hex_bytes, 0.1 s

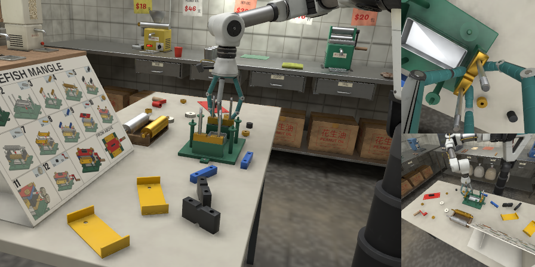R 87 344 1099, 0 100 -1, 27 1 96, 31, tips 0 -9 200, 23 16 200, -23 16 199. Base. Camera 413, 2 34 94, 100 -6 0

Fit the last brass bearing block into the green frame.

800800800800800800E8F800800800800800800800800800800800800
